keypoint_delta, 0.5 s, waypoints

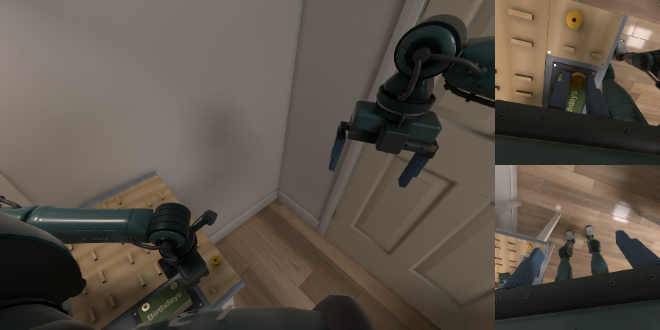R 219 294 299, 0 100 0, 94 0 -34, 110. L -129 547 215, 0 100 0, 65 0 -76, 23. Base. Head 20 43. Camera 629, 0 68 73, 100 0 0

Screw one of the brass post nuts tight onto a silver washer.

R500500500 L455503488483500518514500482 B500500500 E499500
